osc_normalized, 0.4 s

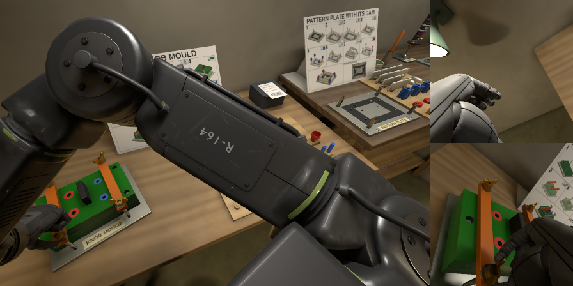R 448 119 101, 1 0 -100, 84 -54 1, 12, tips 6 22 104, 15 56 105, 5 36 62, -8 34 55, -18 33 50. L 477 344 345, 0 0 -100, -100 0 0, 81, tips 13 10 103, 18 -89 104, 3 -90 105, -11 -90 102, -24 -88 86. Base. Head -38 46. Camera 118 -46 537, 55 -44 -72, -62 -78 0

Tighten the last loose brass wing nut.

[-0.010, -0.007, 0.011, -0.010, 0.005, 0.823, 0.16, 0.027, -0.141, -0.001, -0.045, 0.142, -0.011, 0.000, 0.000, 0.000, 0.000, 0.000, 0.000, 0.000, 0.000, 0.000, -0.002, 0.000, 0.001, 0.000, 0.000, 0.000, -1.00, 0.000, 0.000, 0.000, 0.000, 0.000, 0.000, 0.000, 0.000, 0.000, 0.000, 0.000, 0.000, 0.000, 0.000, 0.000, 0.000, 0.000, 0.000, 0.000, 0.000]
